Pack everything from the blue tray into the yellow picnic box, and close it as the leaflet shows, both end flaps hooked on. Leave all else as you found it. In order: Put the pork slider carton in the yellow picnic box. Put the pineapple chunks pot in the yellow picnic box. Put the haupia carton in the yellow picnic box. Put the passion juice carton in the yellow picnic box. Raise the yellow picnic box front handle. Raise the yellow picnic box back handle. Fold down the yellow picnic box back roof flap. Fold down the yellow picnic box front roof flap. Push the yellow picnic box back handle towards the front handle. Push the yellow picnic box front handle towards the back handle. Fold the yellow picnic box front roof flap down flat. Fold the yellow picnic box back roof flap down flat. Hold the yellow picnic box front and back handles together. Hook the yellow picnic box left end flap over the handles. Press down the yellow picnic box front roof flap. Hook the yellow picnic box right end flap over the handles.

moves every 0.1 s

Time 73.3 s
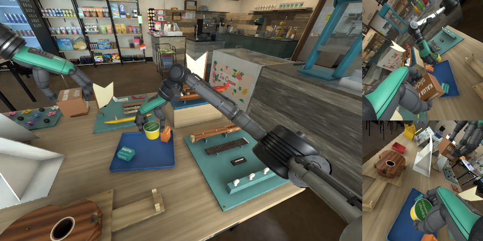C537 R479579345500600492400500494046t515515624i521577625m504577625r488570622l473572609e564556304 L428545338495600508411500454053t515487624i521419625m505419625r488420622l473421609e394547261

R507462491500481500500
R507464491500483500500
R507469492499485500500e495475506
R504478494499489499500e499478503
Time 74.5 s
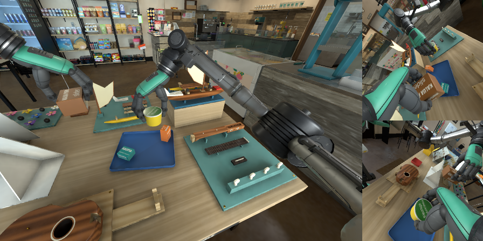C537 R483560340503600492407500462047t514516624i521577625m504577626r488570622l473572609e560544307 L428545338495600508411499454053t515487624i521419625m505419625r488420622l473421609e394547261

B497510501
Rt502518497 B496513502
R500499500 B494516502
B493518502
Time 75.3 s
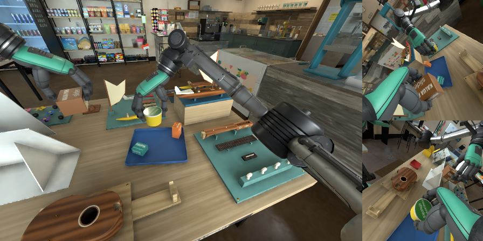C537 R483560340503600492407500462047t515515624i521577625m504577626r488570622l473572609e560544307 L428545338495600508411499454053t515487624i521419625m505419625r488420622l473421609e394547261

B489530504
B488533504
B487535503
B486537504
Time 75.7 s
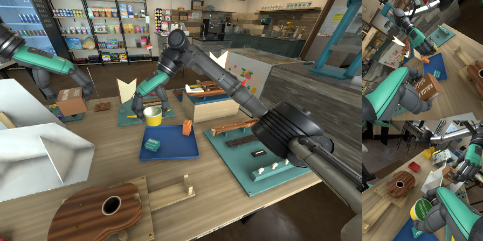C537 R483560340503600492407500462047t515515624i521577625m504577626r488570622l473572609e559544306 L428545338495600508411499454053t515487624i521419625m505419625r488420622l473421609e392547260

B486539504
B486541504
B485542504
B484544505
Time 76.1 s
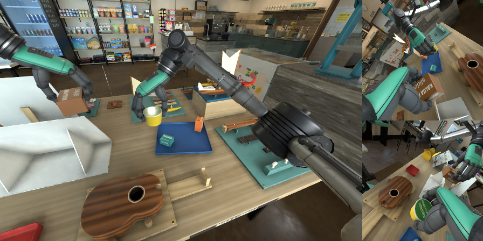C537 R483560340503600492407500462047t515515624i521577625m504577626r488570622l473572609e561544307 L428545338495600508411499454053t515487624i521419625m505419625r488420622l473421609e394547261

B483546505
B482548505
B482549505
B482550506
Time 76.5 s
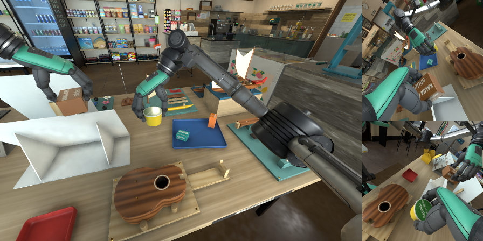C537 R483560340503600492407500462047t515515624i521577625m504577626r488570622l473572609e558544306 L428545338495600508411499454053t515487624i521419625m505419625r488420622l473421609e391547260

B481551506
B481553505
Rt502518497 B481554505
B480555506
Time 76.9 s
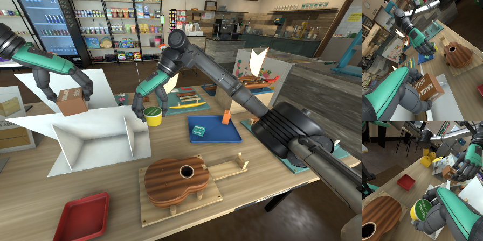C537 R483560340503600492407500462047t515515624i521577625m504577626r488570622l473572609e560544307 L428545338495600508411499454053t515487624i521419625m505419625r488420622l473421609e394547261

B479555506
B479556506
B480556506
Lt501481497m499505498 B478559509
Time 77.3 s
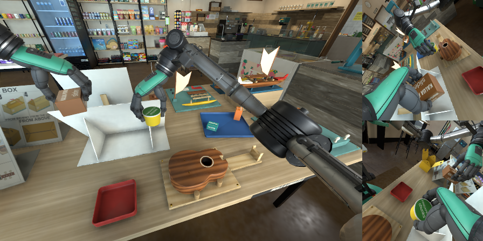C537 R480559341502600492407499463047t516515624i521577625m504577626r488570622l473572609e552544309 L425543338494599508411499454053t516487624i521419625m505419625r488420622l473421609e387548263

B479559506
B479559506
B480558506
L504499501500500500500 B480556505
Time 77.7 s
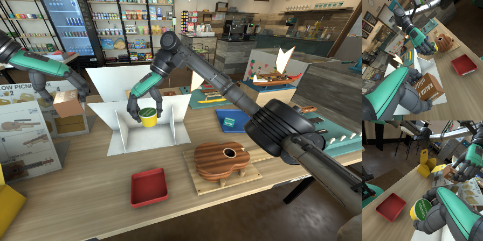C537 R478561341504600492407501462046t516515624i521577625m504577626r488570622l473572609e553543308 L423546339496600507412500453052t516487624i521419625m504419624r488420622l473421609e391548262

L508497499 B480555504
B480557502
B479556506
Lt499481497 B479555507
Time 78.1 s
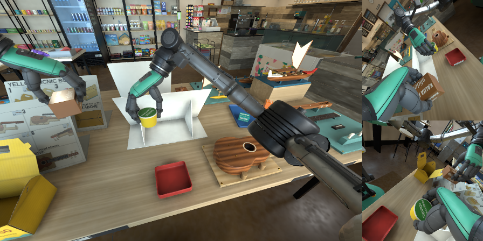C538 R478560337503600492407500462046t516515624i521577625m504577626r488570622l473572609e554544302 L424545335495600507412499453052t517487624i521419625m504419624r488420622l473421609e387548253

B479554507
B481553506
B482552506
B482550506
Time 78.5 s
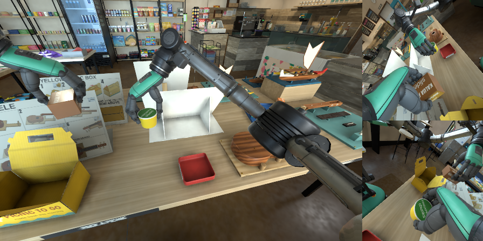C538 R478560337503600492407500462046t516515624i521577625m504577626r488570622l473572609e551544302 L424545334495600508412499453052t516487624i521419625m504419624r488420622l473421609e384548252

B481550506
Lt498481497i500508500 B482549505
B482552507
B483548506
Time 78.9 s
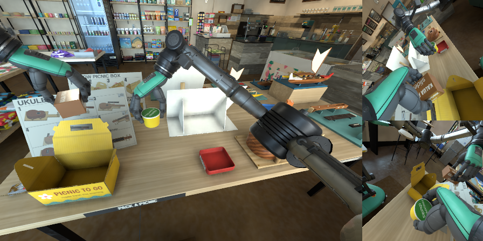C537 R482560340504600493407501462046t516515624i521577625m504577626r488570622l473572609e558546308 L427545337496600508412501453053t516487624i521419625m504419624r488420622l473421609e392549260

B485544504
B487540503
B488538504
B488538505
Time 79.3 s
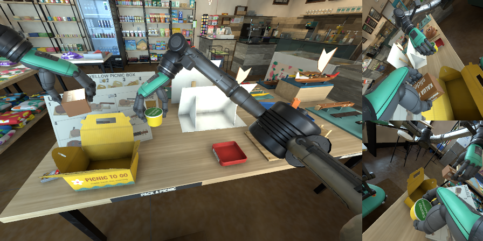C536 R483560344503600493407500463046t516515624i521577625m504577626r488570622l473572609e555545312 L428545341495600508411500454053t516487624i521419626m504419624r488420622l473421609e392549268

B488537504
B487534503
B487532503
B487530503
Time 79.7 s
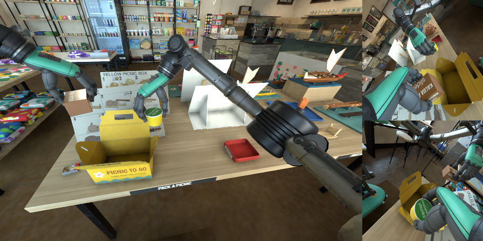C536 R482562345504600492407500462046t516515624i521577625m504577626r488570622l473572609e557545312 L428546343496600507412500453053t516487624i521419626m504419624r488420622l473421609e396549269

Lt497481497i500509499m501505500 B488528503
R498500505 B489525503
R498502507 B491523502
B493521502
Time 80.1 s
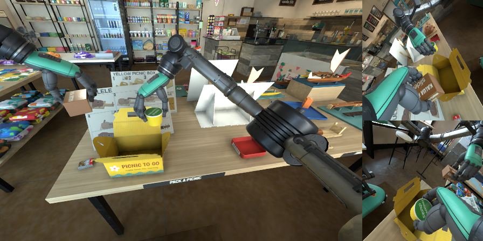C536 R482561346504600492407500462046t516515624i521577625m504577626r488570622l473572609e557545313 L428546343496600508412500453052t515487624i521419625m504419625r488420622l473421609e396549270

B494518502
B494515502
R499500504 B495513501
B496511501
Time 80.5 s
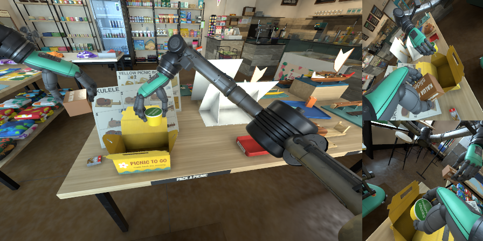C536 R482561346503600492407500463046t516515624i521577625m504577626r488570622l473572609e557545313 L428546343496600508412500453052t515487624i521419625m504419625r488420622l473421609e395549270

B498507501
B499504501
Rt500518497i499490499
hold
